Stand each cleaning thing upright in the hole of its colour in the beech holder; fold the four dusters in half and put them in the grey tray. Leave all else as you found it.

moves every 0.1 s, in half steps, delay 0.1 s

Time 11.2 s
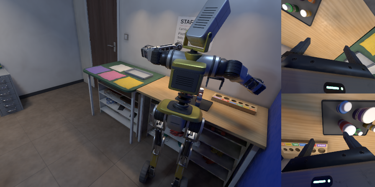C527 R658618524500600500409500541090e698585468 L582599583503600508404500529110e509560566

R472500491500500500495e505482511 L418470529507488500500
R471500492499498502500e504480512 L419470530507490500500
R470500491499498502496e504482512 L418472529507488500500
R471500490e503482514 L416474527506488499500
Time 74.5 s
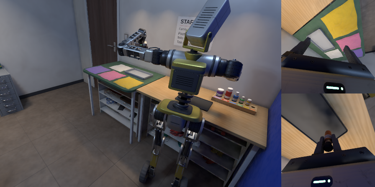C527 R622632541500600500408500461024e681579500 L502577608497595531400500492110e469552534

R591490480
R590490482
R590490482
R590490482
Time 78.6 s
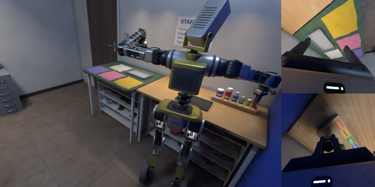C527 R752642509500600500408500461024e705570457 L502577608497595531400500492110e469552534

R500510500
R500510500
R500510500
R500512500
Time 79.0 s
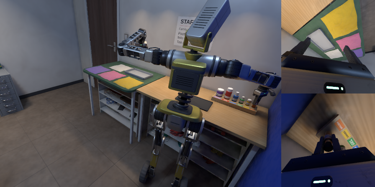C527 R752644509500600500408501462024e705571457 L502577608497595531400500492110e469552534

R500512500
R500510500
R500510500
R500510500
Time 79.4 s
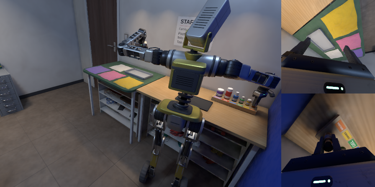C527 R752646509500600500408500461024e705572458 L502577608497595531400500492110e469552534

R500512500
R500508500
R500504500
hold
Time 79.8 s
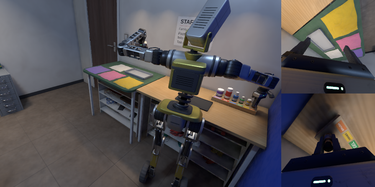C527 R752648509500600500408501461024e704572459 L502577608497595531400500492110e469552534

hold
R500502500500500500520
hold
hold
hold
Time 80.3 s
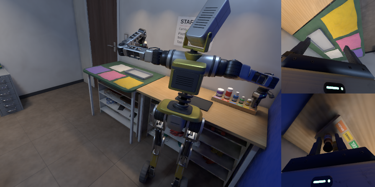C527 R752648509500600500408501461044e704573459 L502577608497595531400500492110e469552534

R500484500
R500458500
R500440500
R500434500
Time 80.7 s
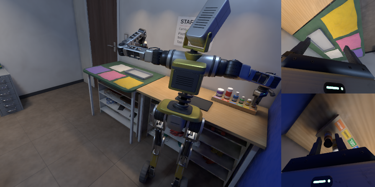C527 R752640509500600501408501461044e705569456 L502577608497595531400500492110e469552534

R500434500e507468486
R500436500
R500452500
R500478500
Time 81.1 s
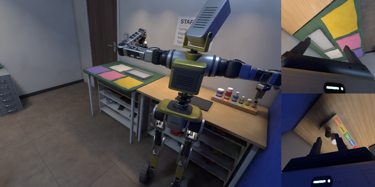C527 R752627509501600501408501462044e707564453 L502577608497595531400500492110e469552534

hold
R500500500
hold
R491494503500498500500 L507502497500498500500
R473486511499494502500 L522508493498492499500
